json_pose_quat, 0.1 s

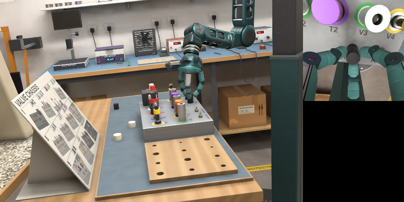R 185 323 98, 9 2 -100, 33 -94 1, 24, tips 0 -21 154, 17 10 153, -17 10 153. Base. Camera -509 1491 452, 59 -77 -26, -81 -58 -10
{"arm": {"position": [0.185, 0.323, 0.098], "rotation": [0.004, -0.985, -0.166, -0.044], "gripper": 0.024, "thumb": [0.000, -0.021, 0.154], "index": [0.017, 0.010, 0.153], "middle": [-0.017, 0.010, 0.153]}, "base": [0.000, 0.000, 0.000]}

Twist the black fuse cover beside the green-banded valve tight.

{"arm": {"position": [0.186, 0.324, 0.099], "rotation": [-0.003, -0.923, -0.382, -0.042], "gripper": 0.031, "thumb": [0.000, -0.024, 0.153], "index": [0.021, 0.012, 0.153], "middle": [-0.021, 0.012, 0.153]}}
